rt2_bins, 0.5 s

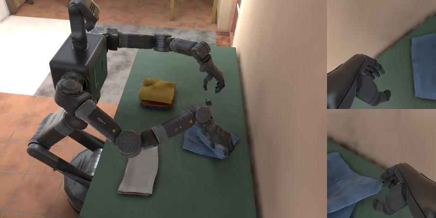R 678 -226 903, 2 0 -100, 98 -17 2, 41, tips 15 19 124, 21 75 126, 4 74 125, -12 75 122, -28 77 109. L 629 86 976, -13 0 -99, -99 0 13, 40, tips 15 -19 124, 21 -74 125, 4 -75 125, -12 -74 121, -28 -76 109. Base. Camera 513 -1055 1878, -8 73 -68, 99 13 2

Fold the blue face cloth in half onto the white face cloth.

0 144 105 92 126 116 105 147 128 128 128 128 128 128 128 129 128 128 128 128 128 128 128 128 128 128 128 128 128 147 128 128 128 128 128 128 128 128 128 128 128 128 128 128 128 128 128 128
